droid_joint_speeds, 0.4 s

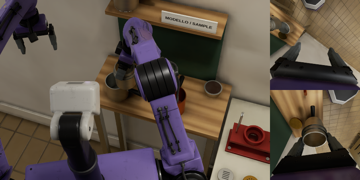R joints 155 -11 2 96 48 -63 -58, 544 -126 192, 12 27 -95, -90 43 1, 77. L joints 145 7 30 62 13 -109 58, 569 144 327, 0 0 -100, 0 100 0, 94. Torso joints 754. Base. Camera -336 -101 1277, 58 -4 -81, -13 -99 -5

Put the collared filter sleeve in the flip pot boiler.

[-0.16, 0.05, 0.14, -0.22, -0.17, 0.01, 0.13, 0.28, 0.01, 0.00, 0.00, 0.01, 0.00, 0.00, 0.00, 0.00, -0.002, 0.000, 0.000, 0.000]
